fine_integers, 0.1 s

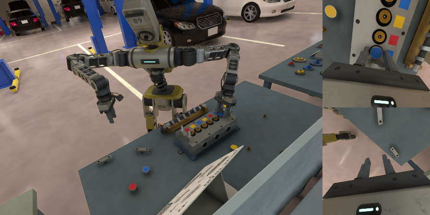R 456 -116 221, 0 0 -100, 97 24 0, 35. L 201 423 103, 20 -16 -97, -64 -77 0, 42. Base. Camera 1043 408 758, -76 -31 -57, -29 95 -14
45562,-11613,22068,19357,24740,-9,3485,20068,42342,10324,28502,-10317,3816,4239,0,0,0

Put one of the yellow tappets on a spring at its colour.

45560,-11611,22068,19357,24740,-10,3485,20068,42342,10624,28500,-10304,3825,4939,0,1,-1
